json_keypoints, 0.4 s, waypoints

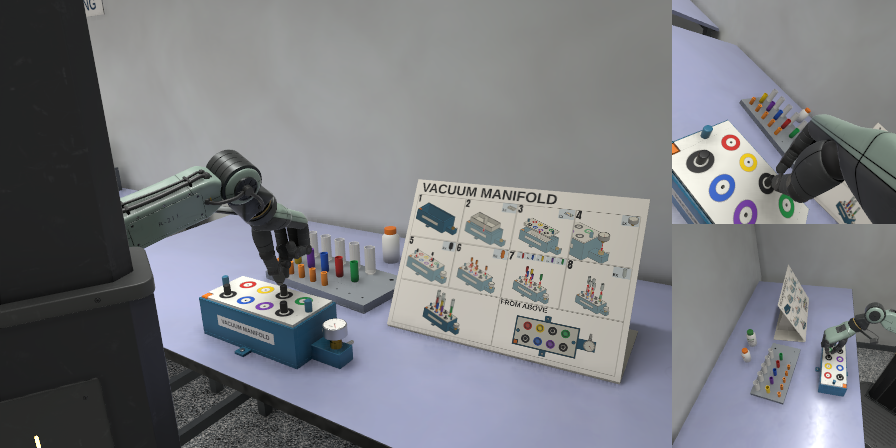R 251 -380 134, 4 -8 -100, 68 -73 8, 0, tips 20 44 149, 22 66 151, 8 52 90, -13 48 79. Base. Camera -722 -107 545, 88 -35 -31, -39 -92 -6
{"arm": {"points": [245.6, -371.2, 253.4, 243.8, -372.9, 133.0, 257.3, -387.5, 134.7], "thumb": [19.7, 44.1, 149.0], "index": [22.0, 66.1, 150.6], "middle": [8.2, 52.0, 89.7], "ring": [-13.3, 48.1, 79.2]}, "base": [0.0, 0.0, 0.000]}

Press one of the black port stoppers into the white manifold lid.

{"arm": {"points": [246.2, -373.1, 251.4, 245.0, -373.4, 130.9, 258.9, -387.8, 132.5], "thumb": [19.6, 52.5, 147.2], "index": [23.4, 56.7, 148.8], "middle": [8.2, 52.0, 87.7], "ring": [-13.3, 48.1, 78.2]}, "base": [0.1, 0.0, 0.000]}
